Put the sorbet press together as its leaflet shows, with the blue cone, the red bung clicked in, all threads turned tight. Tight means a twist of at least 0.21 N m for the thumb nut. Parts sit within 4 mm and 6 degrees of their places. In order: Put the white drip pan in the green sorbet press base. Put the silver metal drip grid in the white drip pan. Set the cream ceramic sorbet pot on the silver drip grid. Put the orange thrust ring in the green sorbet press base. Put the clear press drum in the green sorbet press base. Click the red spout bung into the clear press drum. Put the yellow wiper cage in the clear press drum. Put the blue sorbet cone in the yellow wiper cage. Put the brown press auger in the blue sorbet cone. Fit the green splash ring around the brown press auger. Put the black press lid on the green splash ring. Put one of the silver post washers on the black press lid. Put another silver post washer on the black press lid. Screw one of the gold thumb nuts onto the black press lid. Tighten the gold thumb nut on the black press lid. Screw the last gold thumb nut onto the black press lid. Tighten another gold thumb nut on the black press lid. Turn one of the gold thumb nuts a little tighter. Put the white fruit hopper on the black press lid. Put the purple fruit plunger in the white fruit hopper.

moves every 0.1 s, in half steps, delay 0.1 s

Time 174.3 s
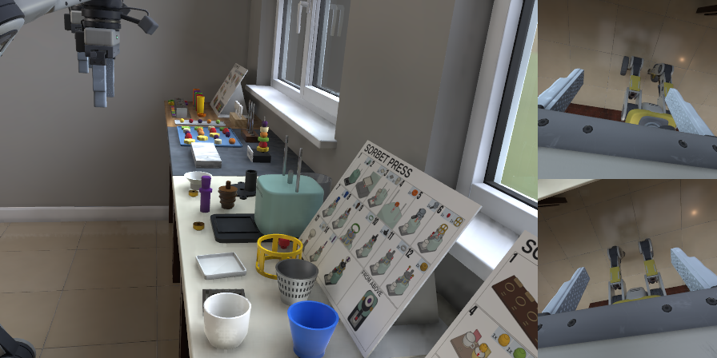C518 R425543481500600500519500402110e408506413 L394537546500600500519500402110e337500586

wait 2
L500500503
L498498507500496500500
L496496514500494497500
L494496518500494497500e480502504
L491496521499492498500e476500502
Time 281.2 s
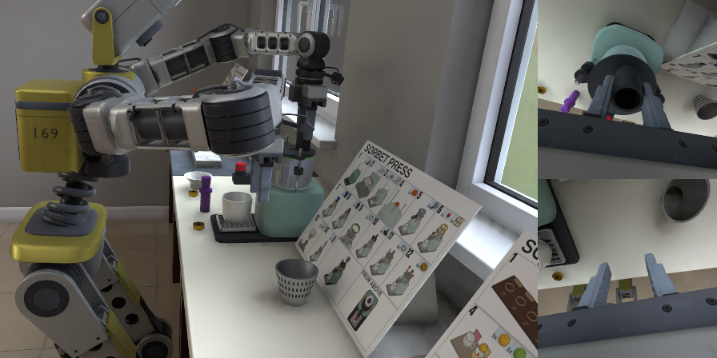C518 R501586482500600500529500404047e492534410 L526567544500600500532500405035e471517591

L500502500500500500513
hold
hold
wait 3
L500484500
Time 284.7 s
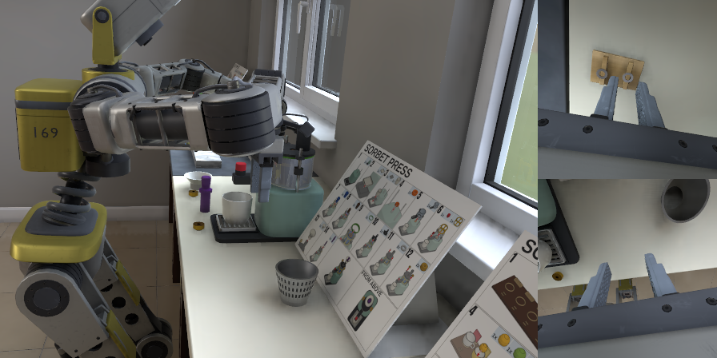C518 R501586482500600500529500404047e492534410 L510619633500600499523499403025e441544630

hold
L500512500
L500524500
L500528500501500502500
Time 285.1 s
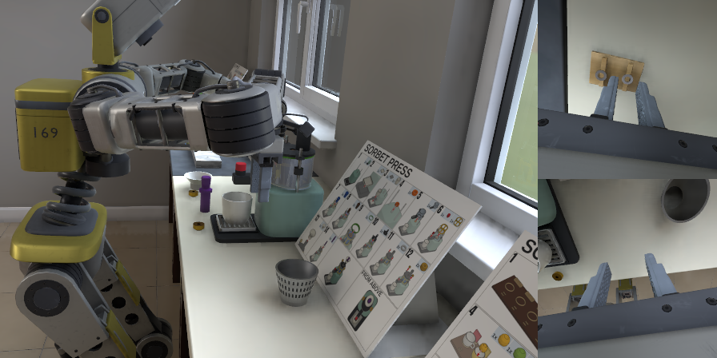C518 R501586482500600500529500404047e492534410 L510621632500600499524499403025e441545630

L503526500
L502516499
hold
hold
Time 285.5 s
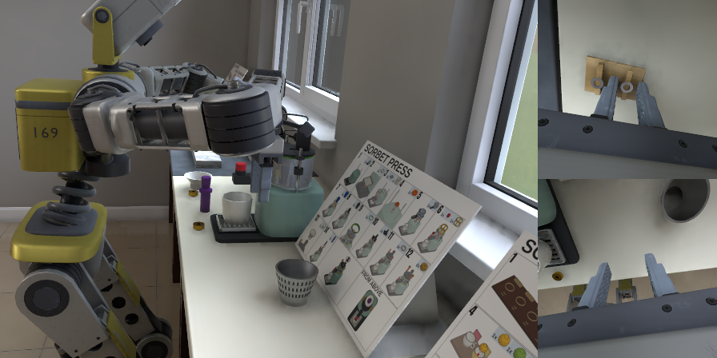C518 R501586482500600500529500404047e492534410 L511625632499600500524500403025e443547629

hold
L500500500500500500487
hold
hold
hold
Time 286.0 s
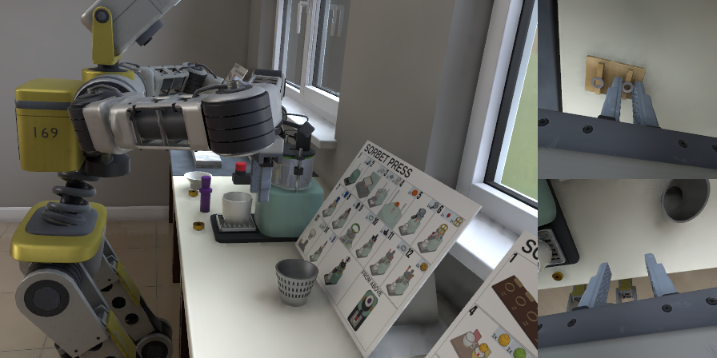C518 R501586482500600500529500404047e492534410 L511625632500600500524500403015e442547629

L500500500500500500495
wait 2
L500484500
L500462494
L502438475500498500500
L504420455
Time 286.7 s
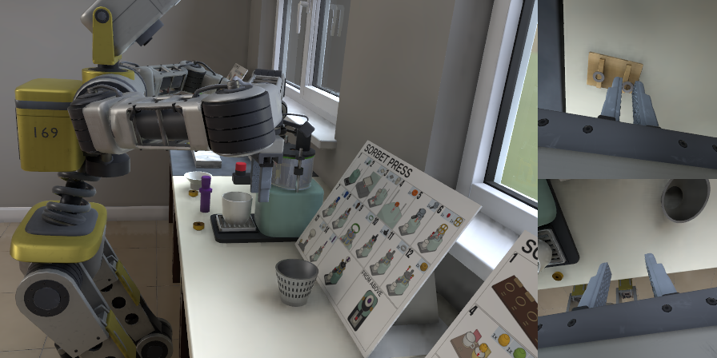C518 R501586482500600500529500404047e492534410 L511619631500600500524500403015e442545629

L505412444500496500500e496460498
L504410439e500458494
L504410436500496500500e508460491
L506410435
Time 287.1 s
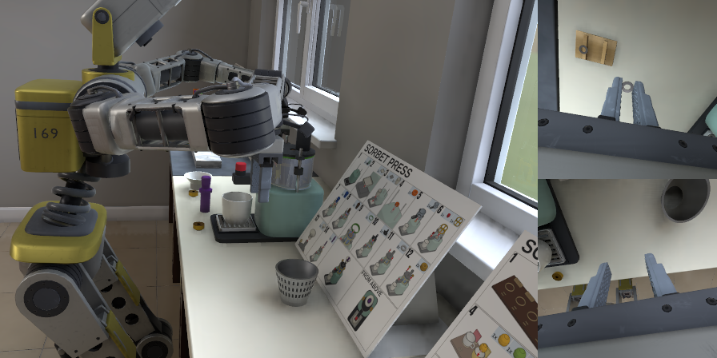C518 R501586482500600500529500404047e492534410 L512599619500600500526500404015e440537629

L506412435498496501500
L506416432498496501500
L506422427500496500500
L507428421500496500500
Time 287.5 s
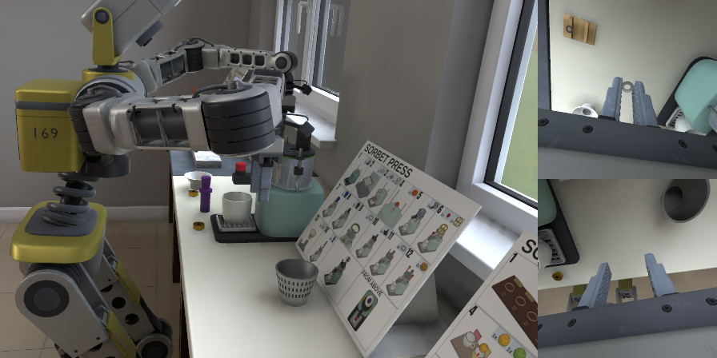C518 R501586482500600500529500404047e492534410 L513580604500600500529500404015e443530626

L508438413498494501500e531460466
L508448404498494501500
L509466399500494500500
L511484394500494500500
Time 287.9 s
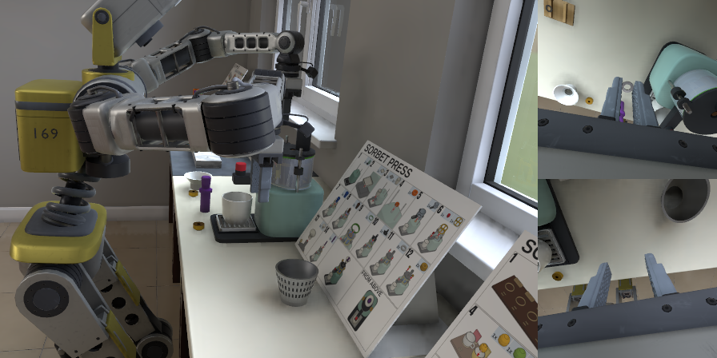C518 R501586482500600500529500404047e492534410 L514567583500600500533500406015e450521619

L511494394499494498500e543480451
L509500401497494500500e538482452
L505510431
L503518463
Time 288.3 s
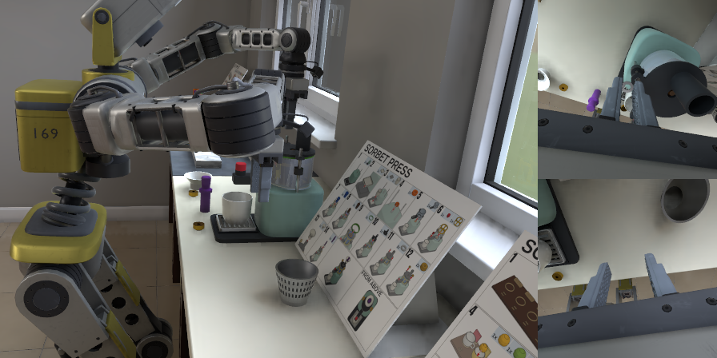C518 R501585482500600500529500404047e492534410 L516566561500600500538500407015e459517608

L501514489
hold
hold
hold
L500506500502498499500
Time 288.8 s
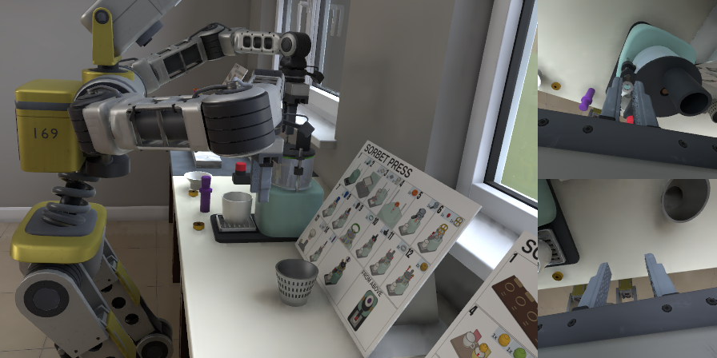C518 R501586482500600500529500404047e492534410 L516568558500600499538499407015e461517606

L502514499
L502518499
L500520500
L500520500
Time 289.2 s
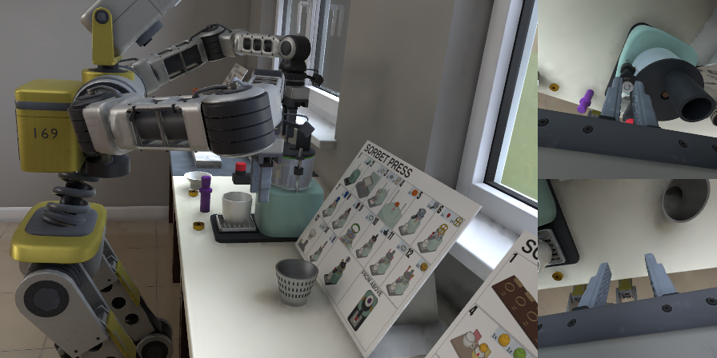C518 R501586482500600500529500404047e492534410 L516571558500600500538500408015e462518606

L500516500
hold
hold
hold
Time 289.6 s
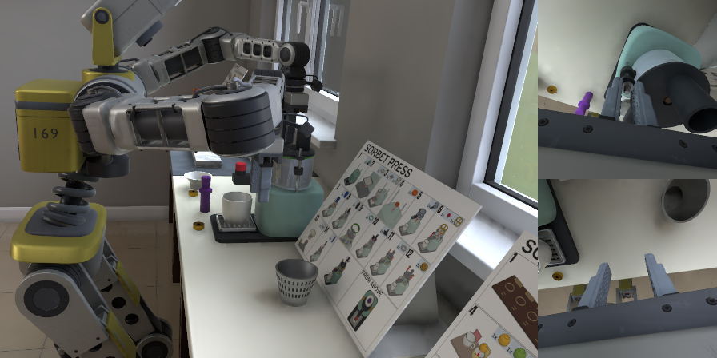C518 R501586482500600500529500404047e492534410 L516574558500600500538500408015e462520607

L500500500500500500510
L500500500500500500509
hold
hold
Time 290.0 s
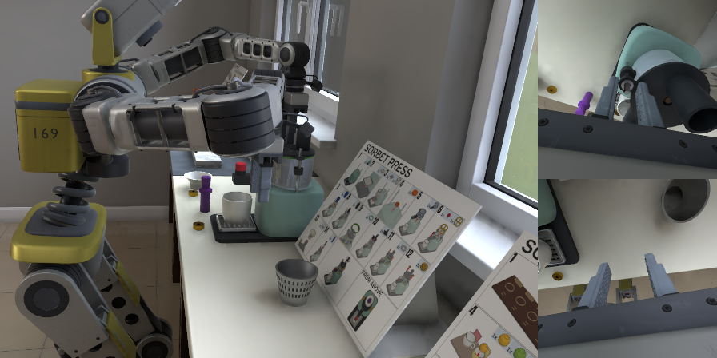C518 R501586482500600500529500404047e492534410 L516574558500600500538500408024e462520607

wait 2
R491506511 L500484500
R481512527 L500464503
R466522547 L499442514500502500500
R453532563 L497436531e480474504
